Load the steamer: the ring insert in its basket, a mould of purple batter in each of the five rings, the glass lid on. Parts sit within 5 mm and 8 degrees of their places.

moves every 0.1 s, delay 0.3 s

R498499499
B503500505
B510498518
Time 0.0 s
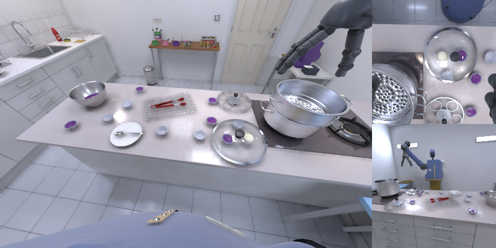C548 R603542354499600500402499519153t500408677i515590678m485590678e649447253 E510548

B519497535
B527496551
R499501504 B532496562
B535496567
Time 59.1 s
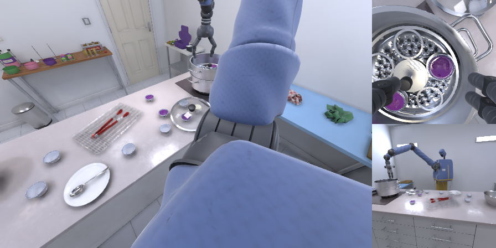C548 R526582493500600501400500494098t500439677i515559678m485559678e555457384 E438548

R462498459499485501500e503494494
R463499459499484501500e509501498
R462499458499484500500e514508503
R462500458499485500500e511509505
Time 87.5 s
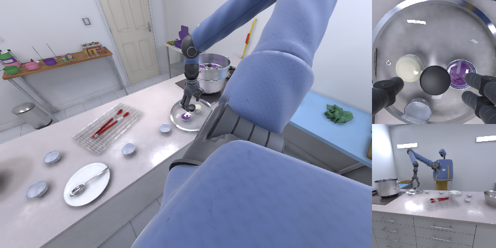C548 R509630416505599513431513429088t500444677i515555678m485554678e588477384 E438548

R501510501
R501516501t500504500i500495500
R501519501t500504500i500495500m500495500
R500517501t500505500i500495500m500495500
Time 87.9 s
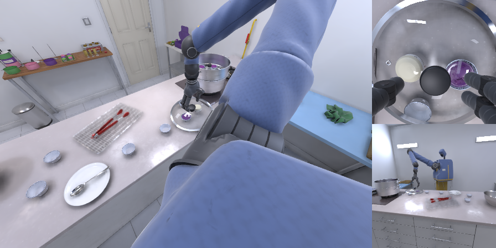C548 R509632416505599513431513429083t500446677i515551678m485551678e588478385 E438548

R500512501i500495500m500495500
Rt500505500i500495500m500495500
R501501498t500505500i500495500m500495500
Rt500505500i500495500m500495500
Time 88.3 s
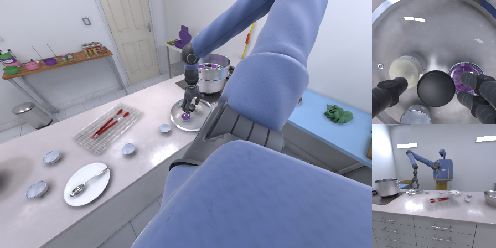C548 R509640417505599513431512429072t500451677i515545678m485545678e587484389 E438548

Rt500505500i500495500m500494500
R500498499t500505500i500495500m500494500
Rt500505500i500495500m500494500
Rt500506500i500495500m500494500
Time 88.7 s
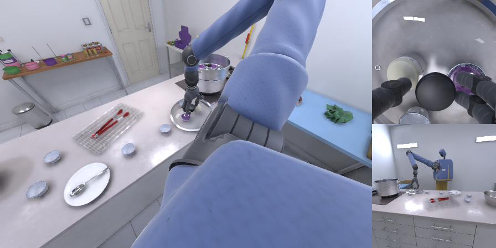C548 R509640417504599513431513429060t500457677i515540678m485539679e587484390 E438548

Rt500506500i500495500m500494500
Rt500506500i500495500m500494500
Rt500506500i500495500m500494500
Rt500506500i500495500m500494500
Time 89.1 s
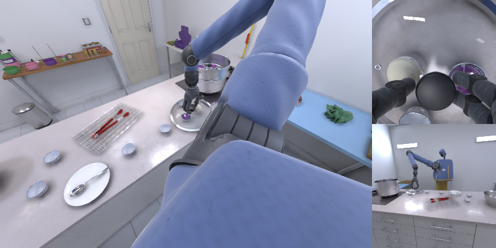C548 R509640417505599513431513429047t500464677i515534678m485532679e587484389 E438548

Rt500506500i500495500m500494500
Rt500502500i500495500m500494500
Ri500495500m500494500
Rt500500499i500495500m500499499
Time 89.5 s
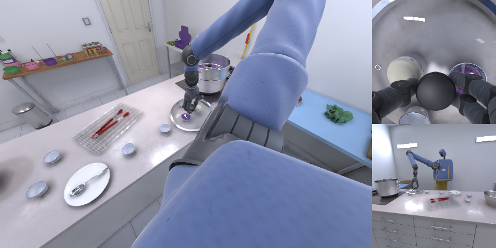C548 R509640417505599513431513429035t500470677i515529678m485526679e587484389 E438548

Ri500495500
Rt500504499i500498500m500496499
Rt500511497i500495498m500491498
Rt500516495i500491496m500487496
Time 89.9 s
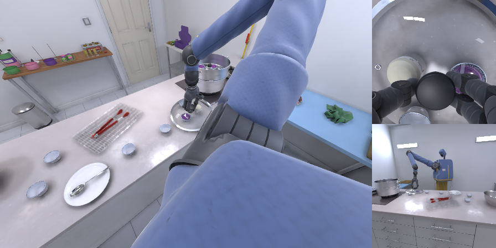C548 R509640417504599513431513429033t500469677i515524678m485524678e587484390 E438548

R500497498t500517495i500489496m500486496
R500492498t500516495
R500484498
R500472499498500500500
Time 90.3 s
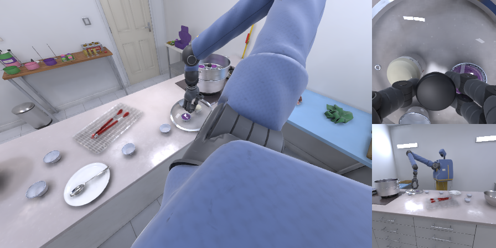C548 R509640417504599513431512429028t500472676i515523677m485522678e587484389 E438548

R500462498496500501500
R500452499494500502500
R500449500492500503500e510474474
R500452501493500503500e508478477
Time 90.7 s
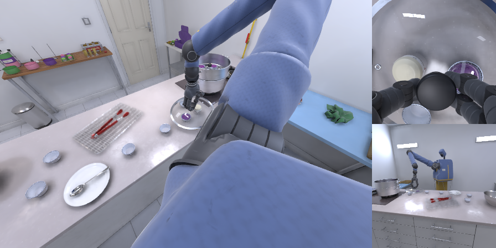C548 R509631417504599510431510428028t500472676i515523677m485522678e589478384 E438548

R500458500495500502500e505483481
R500468499e503488486
R500478499e501493492
R500487499e499497497
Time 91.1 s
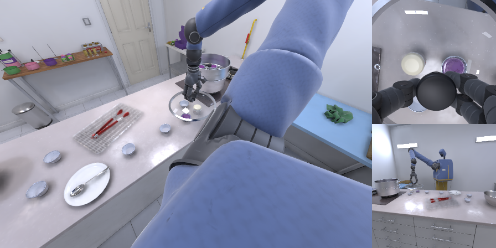C548 R509613417500600501431501428028t500472676i515523677m485522678e592468374 E438548

Re499500500
hold
hold
R493496501
